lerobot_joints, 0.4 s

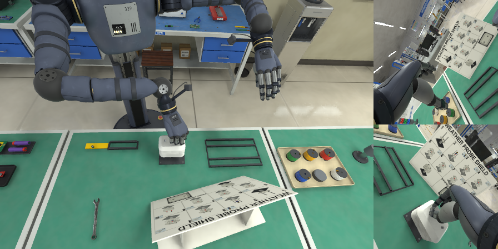R joints 76 13 -94 89 40 -73 79, 572 47 154, 0 0 -100, 99 13 0, 1, tips 16 35 125, 16 58 127, 6 44 77, -9 40 68, -21 39 62. L joints 109 74 -108 105 77 -34 0, 610 347 347, 42 10 -90, -77 56 -30, 92, tips 15 6 124, 21 -101 125, 4 -100 126, -12 -101 122, -27 -97 106. Torso joints 767. Camera 900 -137 763, -50 32 -80, 45 89 8
{"right_j1.pos": 76.5, "right_j2.pos": 12.6, "right_j3.pos": -93.8, "right_j4.pos": 89.4, "right_j5.pos": 40.3, "right_j6.pos": -73.0, "right_j7.pos": 78.6, "right_grip.pos": 1, "right_thumb_x.pos": 16.4, "right_thumb_y.pos": 35.4, "right_thumb_z.pos": 124.9, "right_index_x.pos": 15.6, "right_index_y.pos": 57.7, "right_index_z.pos": 126.7, "right_middle_x.pos": 6.1, "right_middle_y.pos": 44.4, "right_middle_z.pos": 77.4, "right_ring_x.pos": -9.4, "right_ring_y.pos": 40.3, "right_ring_z.pos": 68.2, "right_little_x.pos": -20.8, "right_little_y.pos": 38.7, "right_little_z.pos": 61.5, "left_j1.pos": 109.2, "left_j2.pos": 73.9, "left_j3.pos": -107.8, "left_j4.pos": 104.7, "left_j5.pos": 77.0, "left_j6.pos": -34.0, "left_j7.pos": 0.3, "left_grip.pos": 96, "left_thumb_x.pos": 14.6, "left_thumb_y.pos": 6.4, "left_thumb_z.pos": 124.3, "left_index_x.pos": 21.0, "left_index_y.pos": -100.7, "left_index_z.pos": 125.1, "left_middle_x.pos": 4.0, "left_middle_y.pos": -100.0, "left_middle_z.pos": 125.6, "left_ring_x.pos": -12.5, "left_ring_y.pos": -100.9, "left_ring_z.pos": 121.6, "left_little_x.pos": -27.0, "left_little_y.pos": -96.8, "left_little_z.pos": 106.1, "t1.pos": 767.2}

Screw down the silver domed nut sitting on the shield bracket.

{"right_j1.pos": 76.5, "right_j2.pos": 12.6, "right_j3.pos": -93.8, "right_j4.pos": 89.3, "right_j5.pos": 40.3, "right_j6.pos": -73.0, "right_j7.pos": 78.6, "right_grip.pos": 4, "right_thumb_x.pos": 7.3, "right_thumb_y.pos": 33.7, "right_thumb_z.pos": 124.3, "right_index_x.pos": 23.9, "right_index_y.pos": 58.6, "right_index_z.pos": 125.9, "right_middle_x.pos": 6.1, "right_middle_y.pos": 44.4, "right_middle_z.pos": 76.5, "right_ring_x.pos": -9.4, "right_ring_y.pos": 40.3, "right_ring_z.pos": 67.4, "right_little_x.pos": -20.6, "right_little_y.pos": 38.8, "right_little_z.pos": 61.1, "left_j1.pos": 109.2, "left_j2.pos": 73.8, "left_j3.pos": -107.8, "left_j4.pos": 104.7, "left_j5.pos": 77.0, "left_j6.pos": -33.9, "left_j7.pos": 0.3, "left_grip.pos": 95, "left_thumb_x.pos": 14.6, "left_thumb_y.pos": 6.3, "left_thumb_z.pos": 124.3, "left_index_x.pos": 21.0, "left_index_y.pos": -100.7, "left_index_z.pos": 125.1, "left_middle_x.pos": 4.0, "left_middle_y.pos": -100.2, "left_middle_z.pos": 125.5, "left_ring_x.pos": -12.4, "left_ring_y.pos": -100.4, "left_ring_z.pos": 121.4, "left_little_x.pos": -27.6, "left_little_y.pos": -99.8, "left_little_z.pos": 104.9, "t1.pos": 767.2}
